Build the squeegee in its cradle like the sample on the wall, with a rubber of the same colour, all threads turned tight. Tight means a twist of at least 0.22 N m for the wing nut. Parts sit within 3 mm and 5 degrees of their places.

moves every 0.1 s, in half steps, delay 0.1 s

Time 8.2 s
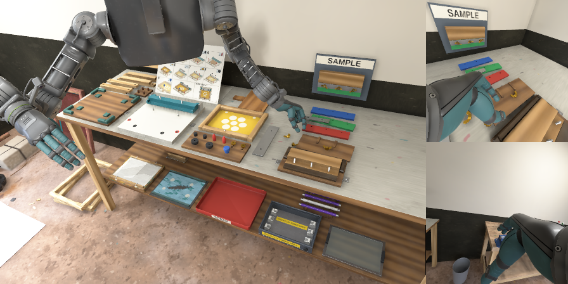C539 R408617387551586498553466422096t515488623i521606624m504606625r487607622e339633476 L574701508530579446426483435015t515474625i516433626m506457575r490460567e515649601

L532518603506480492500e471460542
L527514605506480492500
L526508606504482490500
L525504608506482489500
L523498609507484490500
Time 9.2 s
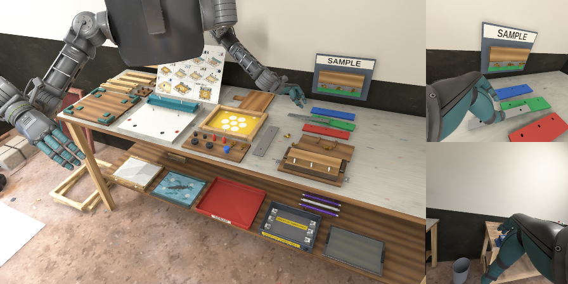C539 R408618387552586498553466422096t515488623i521606624m504606625r487607622e339633476 L587703557555576464446499416015t515474625i516433626m506457575r490460567e497630617

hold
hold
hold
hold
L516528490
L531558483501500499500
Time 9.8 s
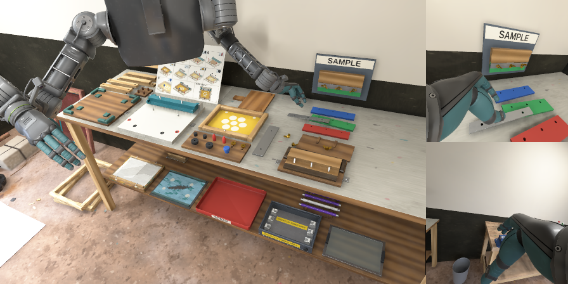C539 R408617387551586498553466422096t515488623i521606624m504606625r487607622e339633476 L587702558555576465446500416015t515474625i516433626m506457575r490460567e496630617

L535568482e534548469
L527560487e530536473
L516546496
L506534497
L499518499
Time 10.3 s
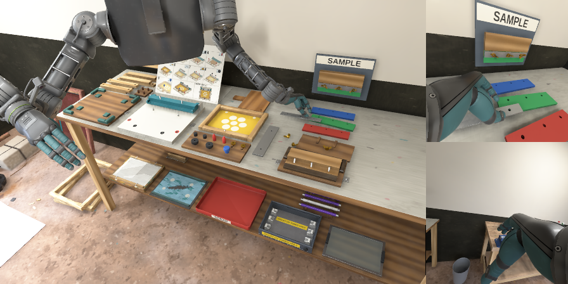C539 R408618387551586498553466422096t515488623i521606624m504606625r487607622e339633476 L594716555556575465446501416015t515474625i516433626m506457575r490460567e502639611

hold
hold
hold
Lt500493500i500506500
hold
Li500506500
